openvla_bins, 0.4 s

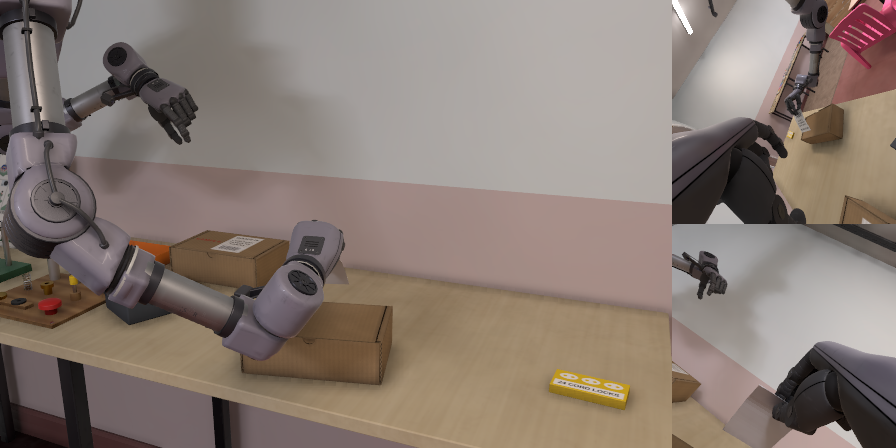R -32 54 1077, 17 28 94, 9 -96 27, 0, tips 14 41 124, 21 52 125, 5 53 125, -12 43 56, -28 40 51. L -319 -180 1388, 49 82 29, -52 1 85, 41, tips 15 -8 118, 24 -84 120, 5 -44 74, -11 -40 66, -27 -38 59. Base. Camera 533, -1 -96 -27

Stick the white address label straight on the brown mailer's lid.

127 129 129 128 128 128 0 128 128 128 128 128 128 128 128 128 128 128 128 128 128 128 128 128 128 128 128 128 107 128 128 128 128 128 128 128 128 128 128 128 128 128 128 128 128 128 128
